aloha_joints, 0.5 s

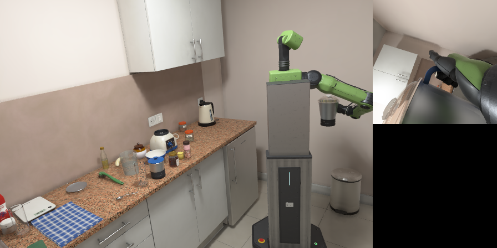R joints -29 64 91 72 159, 341 -303 1161, -16 93 33, 98 20 -8, 0, tips 65 95 79, 22 40 62, 5 41 57, -12 44 54. Torso joints 839. Base. Camera -1801 199 1703, 93 24 -29, 21 -97 -11
[-0.504, 1.121, 1.585, 1.256, 2.782, 0.00, 0.065, 0.095, 0.079, 0.022, 0.040, 0.062, 0.005, 0.041, 0.057, -0.012, 0.044, 0.054, 0.839, 0.000, 0.000, 0.000]

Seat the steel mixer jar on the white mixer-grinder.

[-0.514, 1.129, 1.595, 1.241, 2.791, 0.00, 0.065, 0.096, 0.080, 0.023, 0.043, 0.056, 0.005, 0.045, 0.054, -0.012, 0.046, 0.050, 0.839, 0.038, 0.005, 0.297]
